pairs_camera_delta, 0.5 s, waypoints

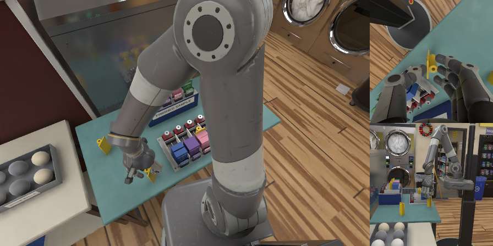R -155 191 740, 6 57 82, -97 -17 19, 23, tips 0 -22 175, 30 17 177, 0 24 179, -30 17 177. Base. Head -14 56. Camera 1704, 0 -56 -83

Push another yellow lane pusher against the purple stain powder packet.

position x=+38 y=-73 z=-31 rotation rx=+0.2 ry=+6.0 rz=+9.2 grip=-16 thumb thumb_x=+0 thumb_y=+9 thumb_z=-3 index index_x=+0 index_y=-3 index_z=-1 middle middle_x=+0 middle_y=-13 middle_z=-4 ring ring_x=+0 ring_y=-3 ring_z=-1 | base forward=+0 left=+0 turn_left=+0.0
